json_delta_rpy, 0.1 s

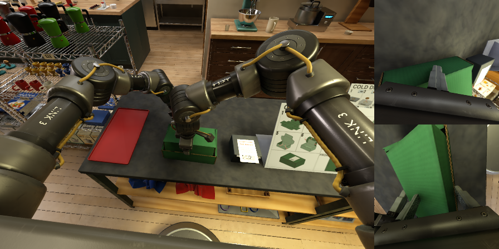R 487 38 105, 25 -1 -97, -97 4 -25, 86. L 614 40 69, -13 -50 -86, -20 -83 51, 0. Base. Camera 127 8 655, 64 6 -77, 10 -100 0

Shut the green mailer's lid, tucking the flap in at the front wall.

{"right": {"position": {"x": -2.2, "y": 0.1, "z": -0.9}, "rotation": {"roll": 0.0, "pitch": 3.5, "yaw": 0.0}, "grip": 0.81}}
